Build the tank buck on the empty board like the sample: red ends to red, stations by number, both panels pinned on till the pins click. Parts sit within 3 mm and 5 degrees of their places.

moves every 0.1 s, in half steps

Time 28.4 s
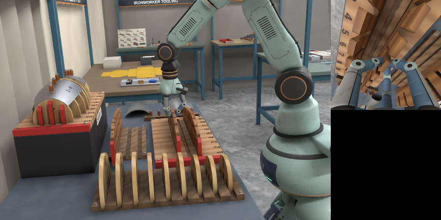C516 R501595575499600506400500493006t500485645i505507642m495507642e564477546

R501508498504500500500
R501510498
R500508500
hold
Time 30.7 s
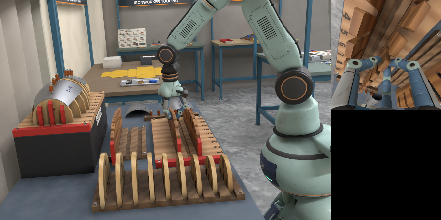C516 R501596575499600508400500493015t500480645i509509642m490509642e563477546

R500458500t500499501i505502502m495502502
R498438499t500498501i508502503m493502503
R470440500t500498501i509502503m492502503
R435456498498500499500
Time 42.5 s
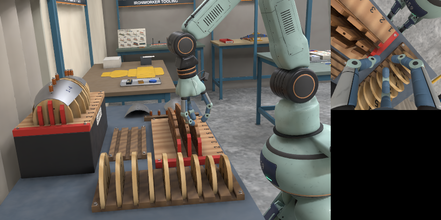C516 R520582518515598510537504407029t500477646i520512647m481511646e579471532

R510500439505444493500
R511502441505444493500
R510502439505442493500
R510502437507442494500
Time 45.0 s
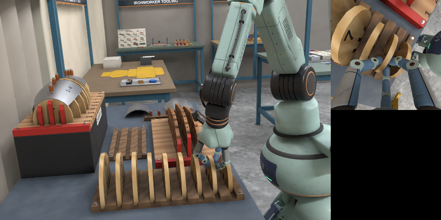C516 R529604480498594533600501506012t500483645i510507644m490508643e566481507

R500502500i507502503m498499503
R500502500498500499500m501498501
Rt500513494i486491492m513492492
Rt500525486i470483479m526484479
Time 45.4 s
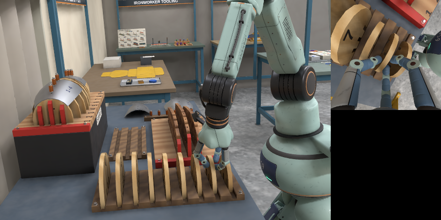C516 R529604480498595532600500506015t500482646i514508646m490507646e566481507

Rt500533478i463479467m533480467
Ri473481474m526480473
R500498500t500530480i472481473m527481473
R500486500
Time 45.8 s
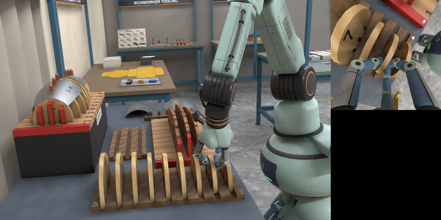C516 R529604480498595532600500506005t500485645i506506642m495506643e566481507

R499470502
R500446509
R499420517
R498396530
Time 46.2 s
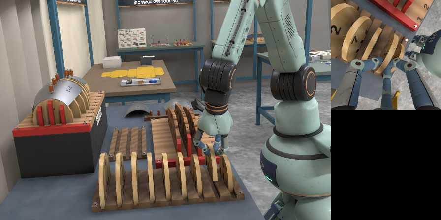C516 R529593482498595532600501506005t500485645i506506643m495506643e571476513

R498384539
R495396546502510501500
R489414550502524501500
R480442555501542498500
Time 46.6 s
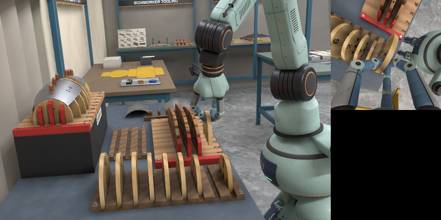C516 R528570492500595532600501497005t500485645i506506643m495506642e582470527

R475474557501554498500
R474492554503558499500
R475498552503560499500
R475500552501558498500
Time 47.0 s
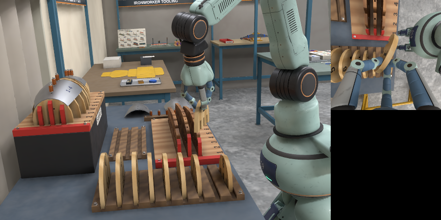C516 R523566504514595529590500456005t500485645i506506643m495506643e580471528

R475500552500558500500
R474498554500560500500
R474498554501560498500
R474500554501558498500
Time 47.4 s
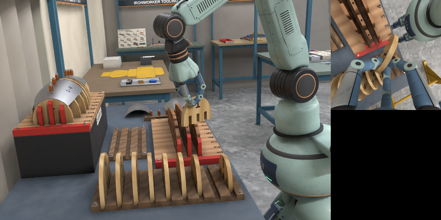C516 R517566515527595519561498421005t500485645i506506643m495506642e575472530

R475498552502558501500
R477498553502558501500
R477502551501556498500
R481520542501544498500
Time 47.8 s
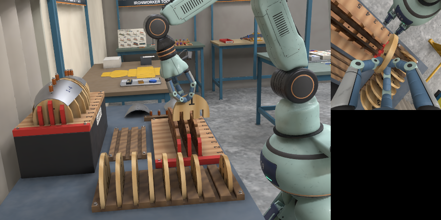C516 R512566526533594505521498402005t500485645i506506643m495506642e571474533

R487538529502532501500
R494542515502518501500
R498532504
R500518500
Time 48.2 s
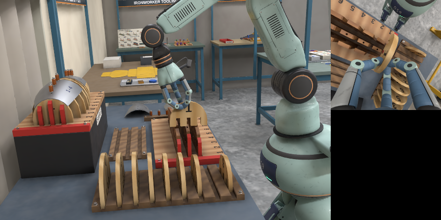C516 R510574530534594500505499400005t500485645i506506643m495506642e566476534

hold
hold
hold
hold
R497508497503500497500
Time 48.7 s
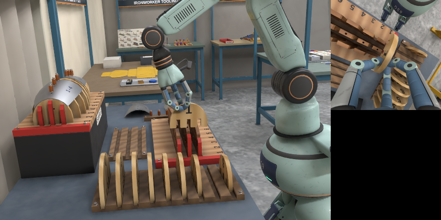C516 R510575530533594501506499400005t500485645i506506643m495506642e566476534

R495516496506500496500
R495520496505500498500
R496522498503500499500
R500522500
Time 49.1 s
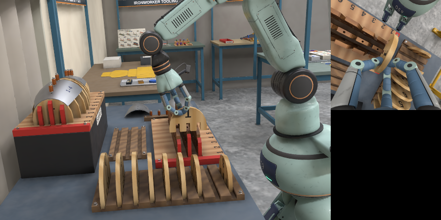C516 R509579530535594504506502400005t500485645i506506643m495506642e562477533

R500522500
R500526500
R500532500
R500536500502500501500
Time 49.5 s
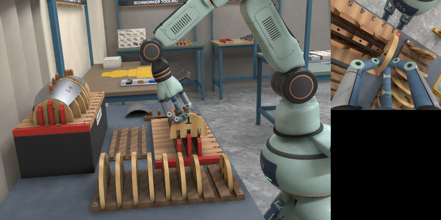C516 R509585530535593504506502400005t500485645i506506643m495506642e559479533

R498534499
R498530499503500499500
R500526500503500499500
R500524500
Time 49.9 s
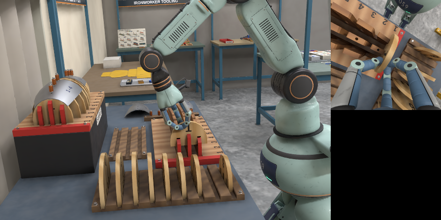C516 R509592529536593506506504400005t500485645i506506643m495507643e556481532

R500522500497500501500
R499526502496500500500
R499528502496500500500
R500526500
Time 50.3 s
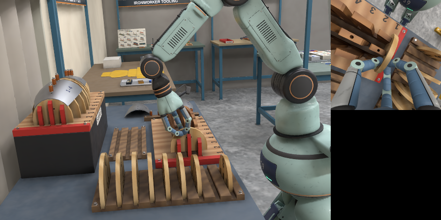C516 R509597530536593503506502400005t500485645i506506643m495507642e553483533

R500520500497500501500
R500512500
hold
hold
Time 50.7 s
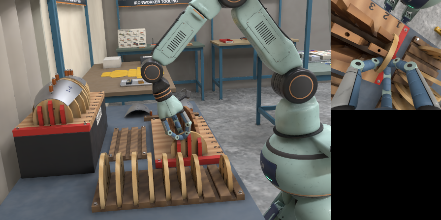C516 R509600530536593502506500400005t500485645i506506642m495506643e551484533

hold
Rt500516492i484489488m515489488
R500498500t500501500i499500500m501500500
Rt500498500i502501500m498501500
Rt500497500i503502500m497502500
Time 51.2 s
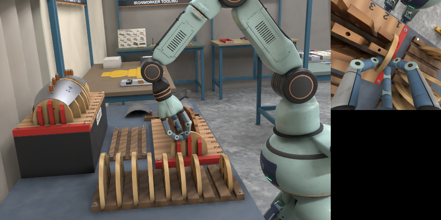C516 R509600530535593502506500400010t500482646i507508643m493508643e551484533

Rt500498499
R500498500t500501499i500499499m501499499
R500488500t500496500i507502502m493502501
R500474500t500494501i511503503m491503503
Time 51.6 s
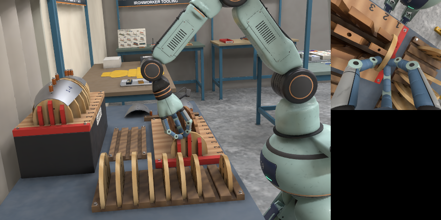C516 R509598530535594502506500400015t500480645i510509643m490509643e552484533

R500450500t500493501i512504504m490503503
R499430497500498500500t500499501m493502503
R495432481500484500500i503501501m495501501
R490450463500468500500
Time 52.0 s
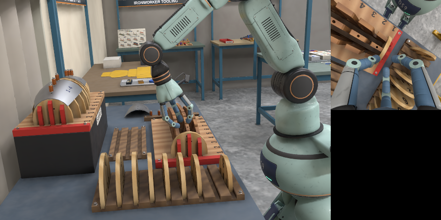C516 R508585527534594505514500401029t500477647i520512646m481511646e559480533

R484472447500456500500
R483492440500448500500
R483500435500444500500
R483502434500444500500
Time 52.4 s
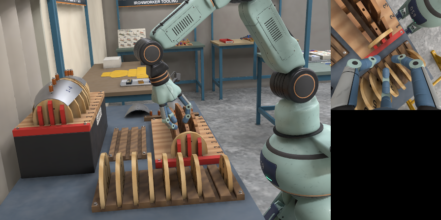C516 R504582514530594519551501414030t500477647i520512646m480512646e558480526

R483502434500444500500
R483500434498442499500
R483500434497442501500
R483500435499444502500
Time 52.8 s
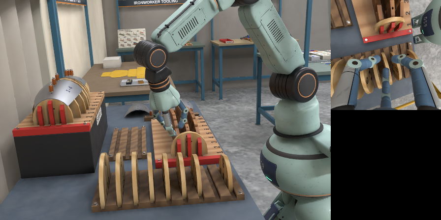C516 R501583499519594529583501444030t500477647i520512646m480512646e557483518

R483500435499444502500
R483500434499444502500
R484500436500446500500
R485504439498446499500
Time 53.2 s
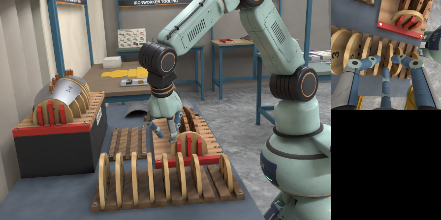C516 R497583485505594535599501483030t500477647i520512646m480512646e556485511

R487524446497452501500
R489540456499462502500
R495540476500478500500
R499530493
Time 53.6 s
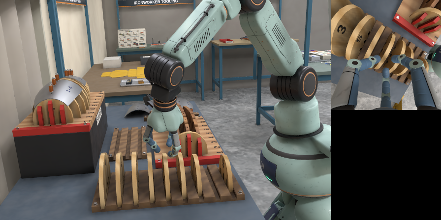C516 R495590477496594535600501507030t500477647i520512646m480512646e555488505

hold
R499504502
hold
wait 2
R500508500
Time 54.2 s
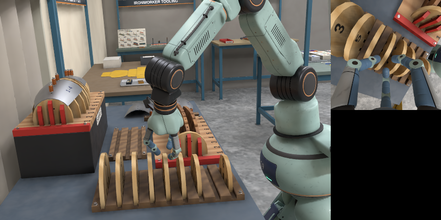C516 R495591478496594534600501507030t500477647i520512646m480512646e554489505

R502516501498500499500
R502528501
R501534503497502501500t500506500i496497500m504497500
R501530503t500511500i490494500m509494500
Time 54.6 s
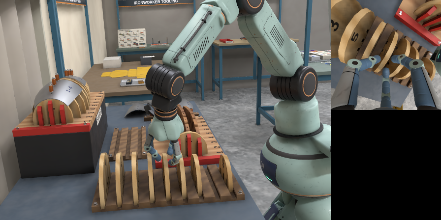C516 R495597478497594533600501506028t500478647i519511646m481511646e553490504

R500522500498500499500m509494500
R500512500t500508496i490494495m510494495
Rt500519488i479486484m521487484
Rt500529479i470480471m530480472
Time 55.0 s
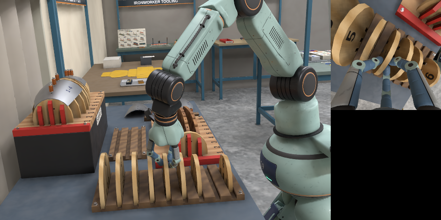C516 R495600478497595532600501506009t500485646i508508644m492508644e552491504

Rt500529480i473481474
Rt500529480m524481477
Ri475481474m525481475
hold
hold
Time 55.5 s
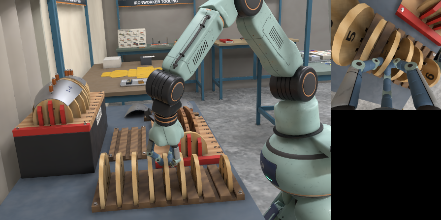C516 R495600478497595532600501506006t500486645i505508642m495508642e552491504

R500488500
R502472501
R501448507
R500426515
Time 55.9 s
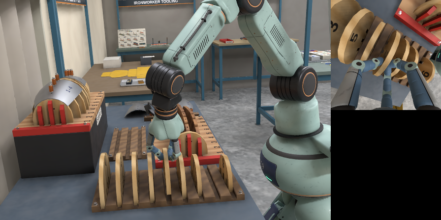C516 R495594478497595532600501506006t500486645i505508642m495508642e554489506

R499404528
R499392537500502500500
R501394546501508498500
R504402554501518498500
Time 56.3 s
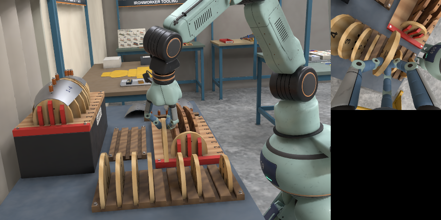C516 R495571486498595532600501504006t500486645i505508642m495508642e562481514

R510438561501534498500
R513470569501548498500
R515490570501556498500
R518496569503556499500
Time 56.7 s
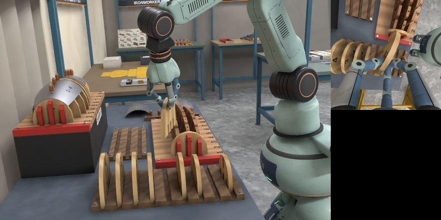C516 R498562501509595530596500471006t500486645i505508642m495508642e566477522

R518500569503556499500
R517498566501556498500
R516498568501556498500
R516500568501556498500
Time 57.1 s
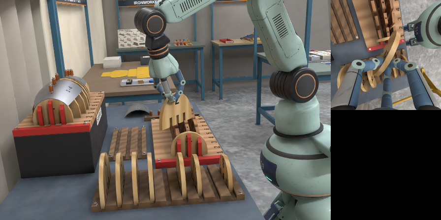C516 R502562516522595523575499433006t500486645i505508642m495508642e567476527

R518500567501556498500
R519498570501556498500
R517498566500554500500
R518500567500556500500
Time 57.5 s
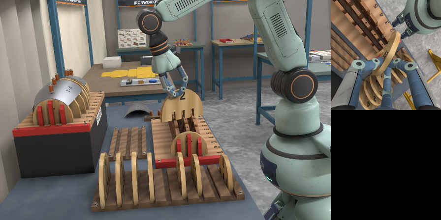C516 R506562531530595511540498408006t500486645i505508642m495508642e569474533

R517506565501552498500
R515512559501548498500
R509520539501532498500
R504522515
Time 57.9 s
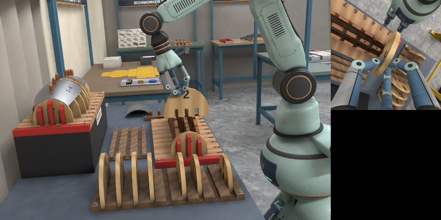C516 R509565543533594500507498400006t500486645i505508642m495508642e569474537

R502514501
R500504500502500501500
R500500500
R500500500500500500500
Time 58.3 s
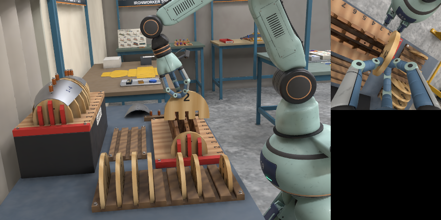C516 R509567543533594500506498400006t500486645i505508642m495508642e569474537

hold
hold
hold
R496506498503500497500
R493516497506500496500
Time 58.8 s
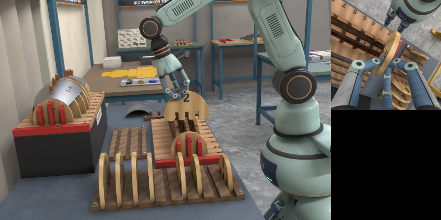C516 R509568543534594502506500400006t500486645i505508642m495508642e568475537

R493522497
R496522498
R500524500
R500530500
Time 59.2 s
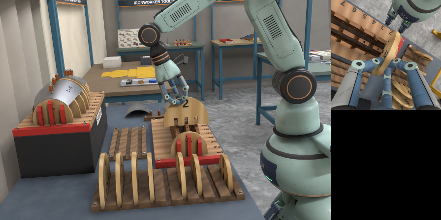C516 R508573543535594503506501400006t500486645i505508642m495508642e564476537

R501546498
R500558500
R500558500
R498550499
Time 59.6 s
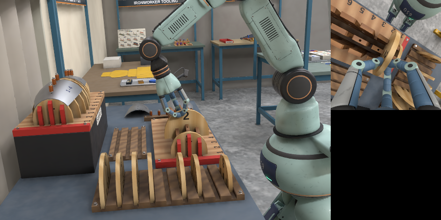C516 R508585542535594503506501400006t500486645i505508642m495508642e560479537

R498536499
R500526500
R500526500
R500528500
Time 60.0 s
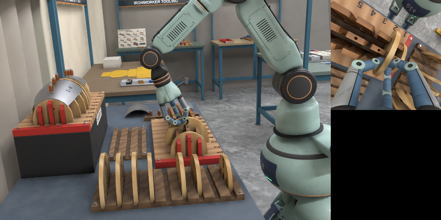C516 R508592542535594503506501400006t500486645i505508642m495508642e556481537

R500526500
R500522500
R500512500
hold
Rm524481476
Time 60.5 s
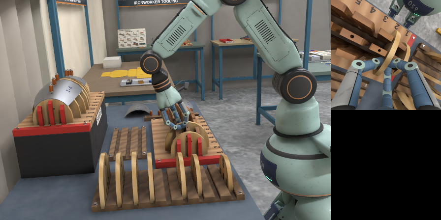C516 R508595542535594503506501400006t500486645i505508642m496508641e554482537

hold
Rt500522486i480485482m519485483
Rt500508496i492494495m507494495
Rt500499500i501500500m499500500
Rt500497500i502502500m497502500
hold
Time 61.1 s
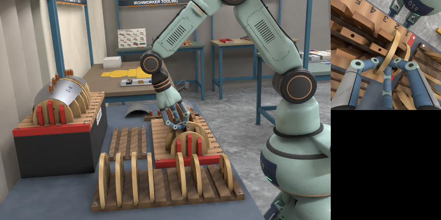C516 R508595542535594503506501400010t500483646i507508643m495509641e554482537

Ri501501500
R500498500t500498499i502501500m496501501
R500488500t500498500m496502502
R498472499500498500500i502501500
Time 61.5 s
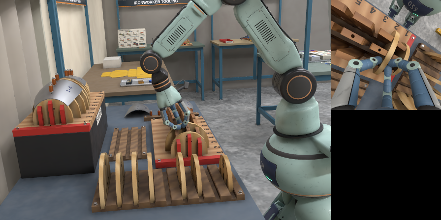C516 R508594542535594503506501400014t500481645i508510642m492510641e554482537

R496448494500496500500m498501501
R488432484500490500500t500499501i505501502m496500502
R468450458500470500500t500498501i507501503m493500503
R448480429500450500500t500498501i508501504m492501504
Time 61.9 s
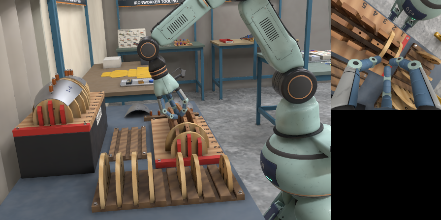C516 R504583538534594507517501401020t500479646i513511644m488511643e558480535

R437498415500442500500t500498501i506501503m493501503
R435502414500442500500i504501502
R440502417500442500500m497500501
R439502414499440502500t500499500i502500500
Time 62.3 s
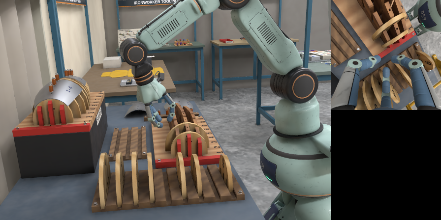C516 R491582520528594521558501419028t500478647i519512647m481511646e550486525

R439502416499442502500
R440500419497442501500
R439500416497440501500
R440502417499442502500
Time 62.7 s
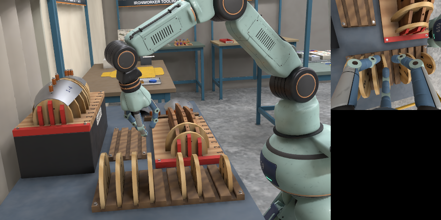C516 R478582501516594530588501452030t500477647i520511646m481511647e543494515

R439502416499442502500
R442502420499444502500
R445508426499448502500
R453516438499454502500
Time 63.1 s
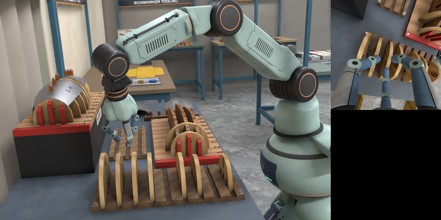C516 R465583483501594534600501493030t500477647i520511646m481511647e538505503

R470524463499472502500
R489526486499490502500
R496516498
hold
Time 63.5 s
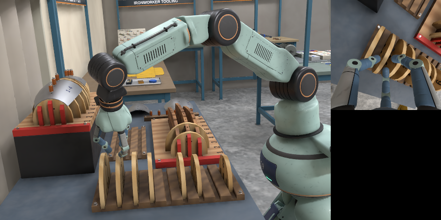C516 R461588478496594534600502506030t500477647i520511646m481511647e536510500

hold
hold
hold
R503508497498500499500
R506516492
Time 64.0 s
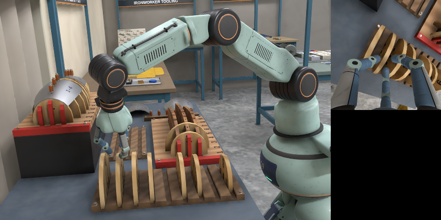C516 R461589477496594533600502506030t500477647i520511646m481511647e536510500

R505528489498500499500
R503538493499500497500t500506500i495497500m505497500
R502534496t500506499i496498499m504498499
R501524498498500499500t500514494i483491492m517490491
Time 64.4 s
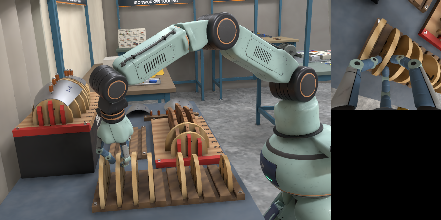C516 R462596476497594533600501506021t500482646i516509646m484509646e535512499

R502512501t500505500i496498500m504497500
Rt500498501i503501501
Ri507502503m498499503
Rt500503499i500498500m500498500
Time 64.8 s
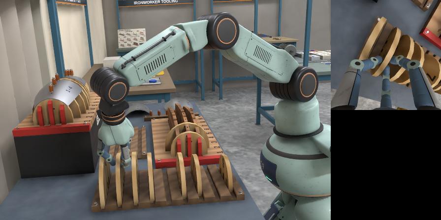C516 R462597476497595532600501506018t500481647i516509646m488508647e535512499

Rt500517492i481489490m517489489
Rt500528484i468481476m530482475
Rt500532478i466479469m534479467
Ri475481475m527480473
R500496500t500532479i472481473m528480472
